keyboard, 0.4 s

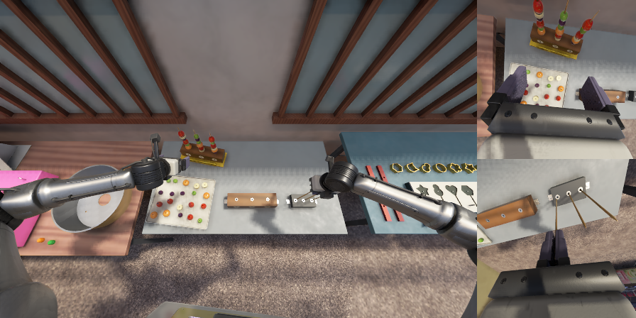R 317 643 170, -1 100 3, 99 1 -10, 3. L -254 575 269, 5 78 63, 100 0 -9, 94. Base. Head 6 64. Camera 940, 0 90 43, 100 0 0

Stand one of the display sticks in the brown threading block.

R> a71 r17 w2 x3
